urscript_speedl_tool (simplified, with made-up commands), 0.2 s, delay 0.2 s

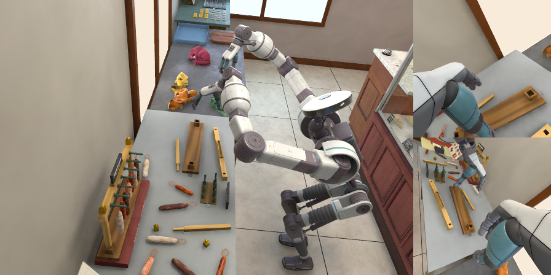R 215 987 1913, 0 100 0, -74 0 -68, 37, tips 22 29 153, 30 87 155, 6 86 154. L 89 1065 1613, 0 100 0, 100 0 -6, 119, tips 22 14 152, 30 -130 154, 6 -130 154. Base. Camera 1332, 5 62 78, 100 -8 0

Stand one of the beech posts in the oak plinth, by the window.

right: speedl(in_tool([0.000, 0.000, 0.000, 0.00, 0.00, 0.00]), a=5)
right: rq_move(176)
right: set_thumb([0.000, 0.000, 0.000])
right: set_index([0.000, 0.000, 0.000])
right: set_middle([0.000, 0.000, 0.000])
left: speedl(in_tool([-0.067, -0.066, 0.075, 0.00, 0.00, -0.09]), a=5)
left: rq_move(17)
left: set_thumb([0.000, -0.031, 0.005])
left: set_index([0.000, 0.032, 0.006])
left: set_middle([0.000, 0.035, 0.000])
set_base([0.000, 0.000, 0.00])
